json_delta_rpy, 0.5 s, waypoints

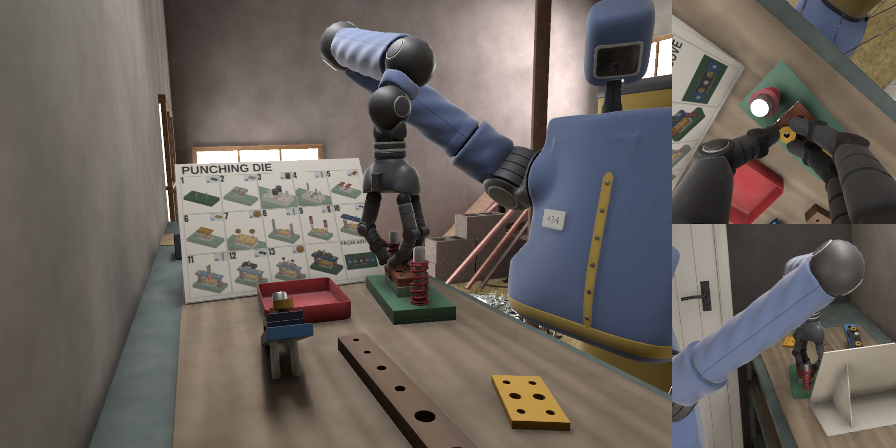R 563 -70 91, 0 0 -100, -41 91 1, 10, tips 0 -17 175, 15 16 177, -15 14 177. Camera 1019 638 281, -43 -89 -15, -90 44 -3

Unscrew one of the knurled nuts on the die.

{"arm": {"position": {"x": 1.5, "y": 2.6, "z": -0.3}, "rotation": {"roll": -0.1, "pitch": -0.4, "yaw": 54.5}, "grip": 0.00, "thumb": {"thumb_x": 0.0, "thumb_y": 18.6, "thumb_z": -8.2}, "index": {"index_x": 0.0, "index_y": -16.0, "index_z": -6.0}, "middle": {"middle_x": 0.0, "middle_y": -14.0, "middle_z": -5.5}}}
